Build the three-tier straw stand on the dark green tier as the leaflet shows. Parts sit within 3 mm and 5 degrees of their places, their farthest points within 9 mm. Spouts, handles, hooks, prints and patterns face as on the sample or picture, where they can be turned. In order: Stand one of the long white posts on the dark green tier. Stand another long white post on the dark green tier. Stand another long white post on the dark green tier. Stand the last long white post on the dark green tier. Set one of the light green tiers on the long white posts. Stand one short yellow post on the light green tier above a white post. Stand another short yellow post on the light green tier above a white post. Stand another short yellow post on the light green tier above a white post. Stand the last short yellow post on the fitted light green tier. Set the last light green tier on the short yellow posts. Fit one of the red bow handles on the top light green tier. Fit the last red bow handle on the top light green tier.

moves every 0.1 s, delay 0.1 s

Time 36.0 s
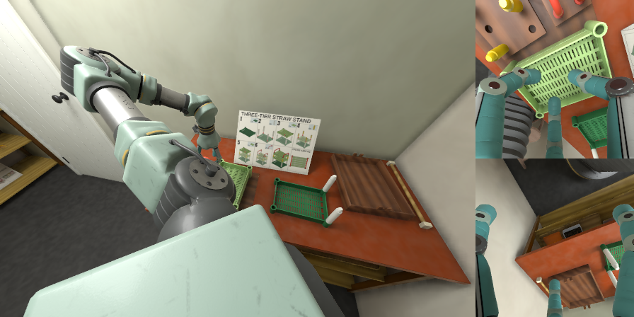C546 R608593237500600500462500592142t500418647i571541647m429541647e616548168 L467626376500600500526500597039t500527646i524486647m476486647e417528340 E567546

L424502509e479494470
L425504508e481499473
L430507506e483504477
L438511504
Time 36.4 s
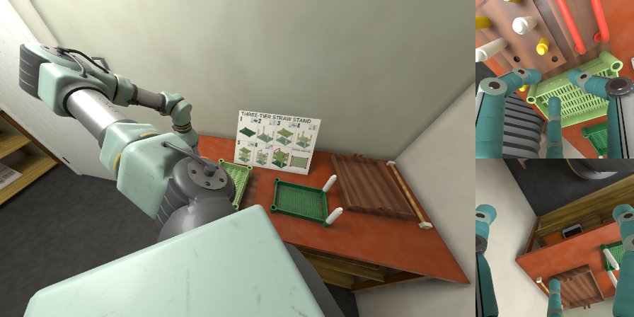C546 R608593237500600500462500592142t500418647i571541647m429541647e616548168 L441627380500600500526500597039t500527646i524486647m476486647e411527331 E567546

L456516502
L472519501
L487515500
hold
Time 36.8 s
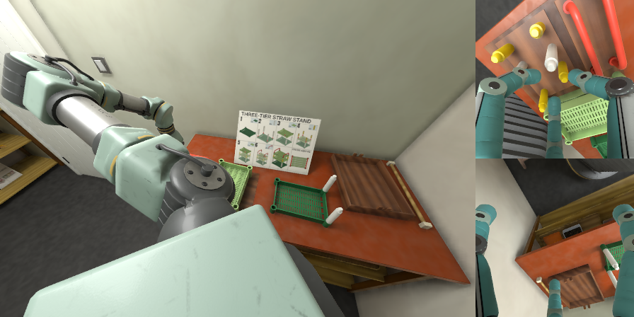C546 R608593237500600500462500592142t500418647i571541647m429541647e616548168 L430632381500600500526500597039t500527646i524486647m476486647e409531329 E567546

hold
hold
hold
L499506498
